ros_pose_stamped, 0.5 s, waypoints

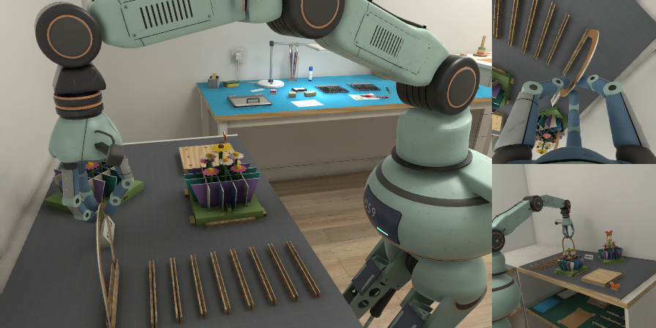R 650 144 178, 1 0 -100, 100 0 1, 17, tips 0 -17 146, 14 8 146, -14 8 146. Base. Camera 558 696 486, -22 -88 -41, -97 24 0
pose: {position: {x: 0.6496, y: 0.1435, z: 0.1783}, orientation: {x: 0.708, y: 0.706, z: 0.001, w: 0.003}}
gripper: {position: 0.0171}
thumb: {thumb_x: 0.0000, thumb_y: -0.0168, thumb_z: 0.1464}
index: {index_x: 0.0142, index_y: 0.0079, index_z: 0.1463}
middle: {middle_x: -0.0145, middle_y: 0.0083, middle_z: 0.1462}
base: {forward: 0.0000, left: 0.0000, turn_left: 0.000}

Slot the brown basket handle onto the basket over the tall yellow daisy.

pose: {position: {x: 0.6496, y: 0.1435, z: 0.1789}, orientation: {x: 0.708, y: 0.706, z: 0.002, w: 0.003}}
gripper: {position: 0.0062}
thumb: {thumb_x: 0.0000, thumb_y: -0.0096, thumb_z: 0.1465}
index: {index_x: 0.0089, index_y: 0.0052, index_z: 0.1464}
middle: {middle_x: -0.0094, middle_y: 0.0057, middle_z: 0.1463}
base: {forward: 0.0001, left: 0.0000, turn_left: 0.000}
